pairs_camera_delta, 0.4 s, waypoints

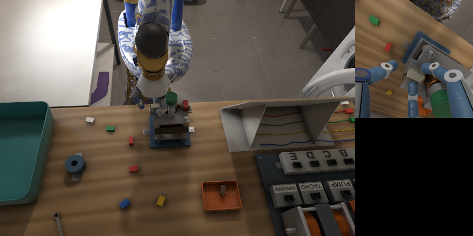R -72 -41 734, -6 52 85, 99 -5 11, 41, tips 0 -39 147, 21 10 147, -21 10 147. Camera 789, 6 -52 -85

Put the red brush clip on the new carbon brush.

position x=-52 y=+10 z=-35 grip=+9 thumb thumb_x=+0 thumb_y=+3 thumb_z=+0 index index_x=+6 index_y=+5 index_z=-1 middle middle_x=-6 middle_y=+6 middle_z=-1
